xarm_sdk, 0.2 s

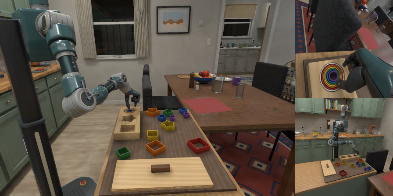R 415 -182 82, 0 0 -100, 100 10 0, 25, tips 14 19 124, 15 74 126, 7 44 64, -10 42 58, -22 41 52. Base. Camera -205 -971 492, 65 68 -34, 72 -70 -2
arm.set_servo_cartesian([415.0, -182.0, 82.1, 179.8, 0.2, 95.6])
arm.set_gripper_position(221)
arm.move_thumb(14.4, 19.3, 124.4)
arm.move_index(14.6, 74.2, 125.6)
arm.move_middle(6.6, 44.4, 64.3)
arm.move_ring(-9.8, 41.9, 57.6)
arm.move_little(-21.8, 41.0, 52.0)
base.move(0.0, 0.0, 0.0)

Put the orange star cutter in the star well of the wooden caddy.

arm.set_servo_cartesian([452.5, -214.1, 88.0, 179.8, 0.1, 91.3])
arm.set_gripper_position(401)
arm.move_thumb(15.0, 5.0, 124.3)
arm.move_index(15.7, 87.2, 125.0)
arm.move_middle(6.6, 42.8, 71.9)
arm.move_ring(-9.9, 40.6, 63.4)
arm.move_little(-21.3, 39.6, 56.4)
base.move(0.1, 0.0, 0.0)
